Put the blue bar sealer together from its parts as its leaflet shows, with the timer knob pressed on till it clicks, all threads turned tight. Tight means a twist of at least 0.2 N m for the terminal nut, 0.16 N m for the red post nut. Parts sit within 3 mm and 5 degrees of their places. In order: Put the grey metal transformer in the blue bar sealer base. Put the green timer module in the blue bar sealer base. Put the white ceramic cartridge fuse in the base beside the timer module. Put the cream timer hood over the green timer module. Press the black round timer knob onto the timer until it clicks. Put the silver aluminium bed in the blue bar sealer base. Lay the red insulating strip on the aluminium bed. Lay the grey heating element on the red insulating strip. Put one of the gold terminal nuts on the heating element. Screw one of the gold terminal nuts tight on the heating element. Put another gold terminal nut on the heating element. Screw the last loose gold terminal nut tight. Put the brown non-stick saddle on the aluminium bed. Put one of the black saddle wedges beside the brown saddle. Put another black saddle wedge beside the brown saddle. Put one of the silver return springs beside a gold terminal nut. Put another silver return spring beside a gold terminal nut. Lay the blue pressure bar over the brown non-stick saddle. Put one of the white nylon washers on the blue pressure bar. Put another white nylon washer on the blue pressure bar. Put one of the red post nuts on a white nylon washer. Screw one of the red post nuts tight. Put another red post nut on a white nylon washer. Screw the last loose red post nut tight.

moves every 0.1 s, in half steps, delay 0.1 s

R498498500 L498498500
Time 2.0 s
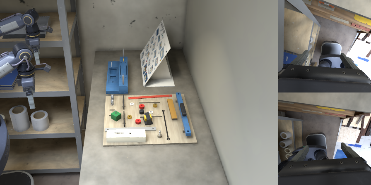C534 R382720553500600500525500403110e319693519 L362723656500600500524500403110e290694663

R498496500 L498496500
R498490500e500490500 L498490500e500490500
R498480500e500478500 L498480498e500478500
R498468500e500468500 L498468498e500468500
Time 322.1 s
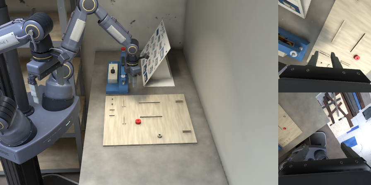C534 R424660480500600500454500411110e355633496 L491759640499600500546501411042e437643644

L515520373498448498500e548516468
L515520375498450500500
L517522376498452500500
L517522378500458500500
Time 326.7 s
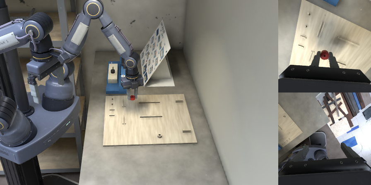C534 R424660480500600500454500411110e355633496 L490764622500600500592500540028e444642633

L474472584502416500500
L474472586500416500500
L474472584500416500500
L474470586500414500500
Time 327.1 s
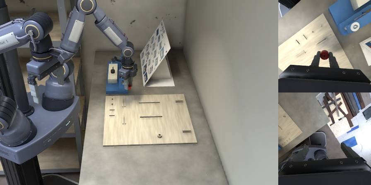C534 R424660480500600500454500411110e355633496 L484758640500600500551500586028e435639636

L474470584500416500500
L474472586500424500500
L474478584500436502500
L481494564502458500500
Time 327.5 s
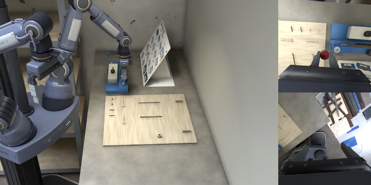C534 R424660480500600500454500411110e355633496 L479753658500600499493501600028e429637638

L489514535502482500500
L495514512
hold
hold
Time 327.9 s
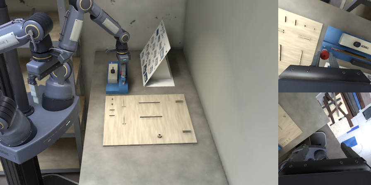C534 R424660480500600500454500411110e355633496 L477754667500600500473500596028e431638639

hold
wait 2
L496500498
hold
hold
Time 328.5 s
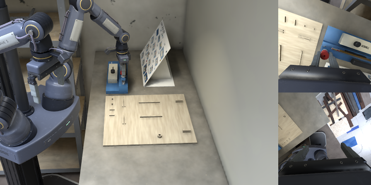C534 R424660480500600500454500411110e355633496 L476754667500600500474500597028e431638639

hold
L498500500
L498502500
L498506500
L498508500
L498510500
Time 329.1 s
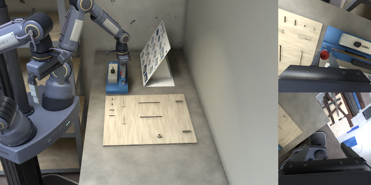C534 R424660480500600500454500411110e355633496 L476754667500600500474500597028e431638639

L498512500
L498510498
L498498500
hold
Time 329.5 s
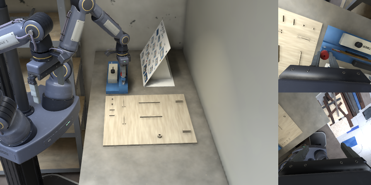C534 R424660480500600500454500411110e355633496 L477756667500600500474500596027e433639639

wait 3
L498498498
hold
hold
L498500498
hold
L496502498
L496504498
hold
hold
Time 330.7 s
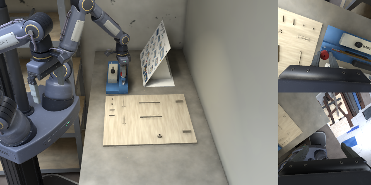C534 R424660480500600500454500411110e355633496 L477756667500600500474500596027e433639639

L498502498
L496500498
L496498498
hold
L496500498
L496502498
L496504498
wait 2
L496502498
L496500498
L494496498
L494498498
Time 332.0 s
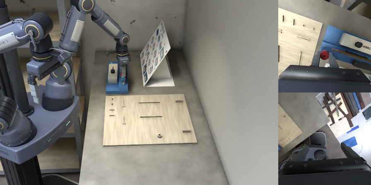C534 R424660480500600500454500411110e355633496 L477756667500600500474500596027e433639639

L494500498
L496502498
L496504498
hold
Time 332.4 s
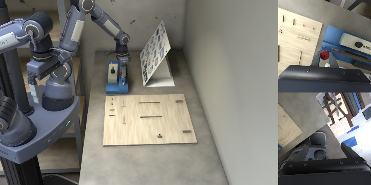C534 R424660480500600500454500411110e355633496 L477756667501600500474500596027e433639639

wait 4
L496506498
hold
L496504496
L494504496
L494504498
hold
L494506500
hold
L496504500
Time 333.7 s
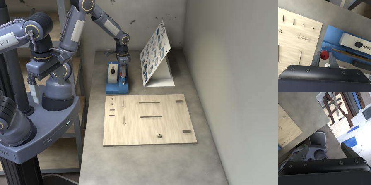C534 R424660480500600500454500411110e355633496 L477756667501600500474500597027e433639639

hold
L498504502
L498506500
L500504498
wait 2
L500506496
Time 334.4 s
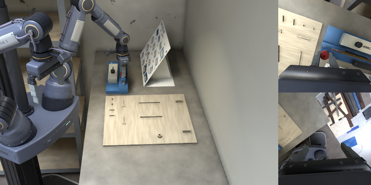C534 R424660480500600500454500411110e355633496 L477756667500600500474500596027e433639639

L498504494
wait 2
L493506492
hold
L494504494
L492504495
hold
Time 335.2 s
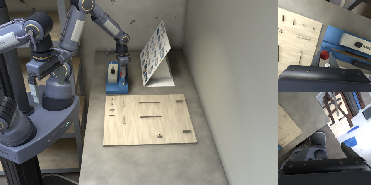C534 R424660480500600500454500411110e355633496 L477756667501600501474500596027e432639639

L490504497
L490506499
L492506499
L492504501
hold
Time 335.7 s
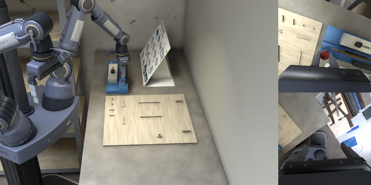C534 R424660480500600500454500411110e355633496 L477756667501600501474500597027e433639639

L494506502
hold
L496504502
L498504502
hold
L500506500
hold
L500504498
hold
L500504496
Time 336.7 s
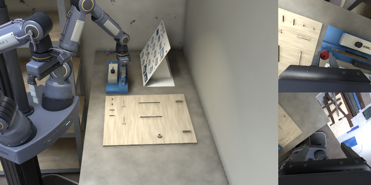C534 R424660480500600500454500411110e355633496 L477756667500600500474500597027e433639639

hold
L498506494
L498504494
L495504492
L496504494
L494504494
L494506494
hold
L494504496
hold
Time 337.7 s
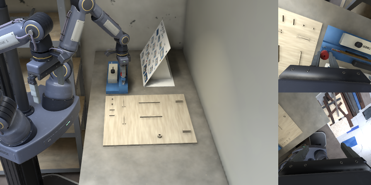C534 R424660480500600500454500411110e355633496 L477756667501600501474500596027e433639639

L496504494
L496506494
L494506496498502500500
L494504494498504500500
L496504494
L496504494498498502500
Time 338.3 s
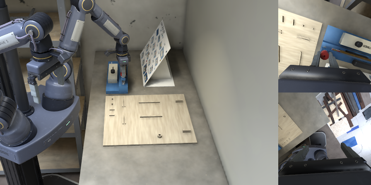C534 R424660480500600500454500411110e355633496 L477756667501600500475500597027e433639639

L494506494498494502500
hold
L496504494498502500500
L496504494498506500500
